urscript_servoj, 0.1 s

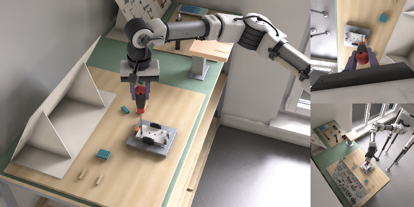R joints 35 100 -82 77 -82 99 -70, 833 49 1070, 1 1 -100, 92 40 1, 31. Torso joints 678. Base. Camera 500 813 1841, 25 -67 -70, -94 -34 0
servoj([0.6036, 1.7460, -1.4316, 1.3385, -1.4253, 1.7307, -1.2183])
rq_move(183)
set_torso([0.678])
set_base([0.000, 0.000, 0.0000])

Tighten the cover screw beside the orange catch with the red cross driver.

servoj([0.6149, 1.7651, -1.4552, 1.3565, -1.4076, 1.7093, -0.6885])
rq_move(205)
set_base([0.000, 0.000, 0.0004])
